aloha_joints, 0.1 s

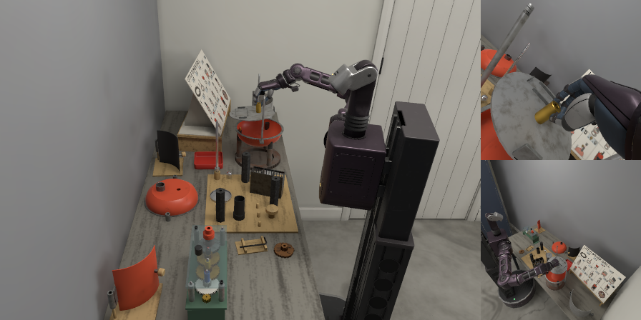R joints 89 106 -78 98 121 -49 -36, 404 -476 276, 36 10 -93, 88 30 37, 8, tips 13 29 104, 21 55 107, 5 43 104, -9 36 47, -18 35 42. Torso joints 620. Base. Camera 170 1115 983, 16 -84 -52, -98 -20 3
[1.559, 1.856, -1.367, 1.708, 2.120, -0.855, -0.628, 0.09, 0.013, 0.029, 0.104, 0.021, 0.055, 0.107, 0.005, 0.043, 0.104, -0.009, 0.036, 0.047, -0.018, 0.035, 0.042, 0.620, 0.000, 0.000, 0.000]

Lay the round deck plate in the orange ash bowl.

[1.602, 1.930, -1.484, 1.714, 2.219, -0.831, -0.785, 0.01, 0.020, 0.056, 0.091, 0.015, 0.026, 0.092, 0.005, 0.042, 0.104, -0.009, 0.036, 0.047, -0.018, 0.035, 0.043, 0.617, 0.000, 0.000, 0.000]
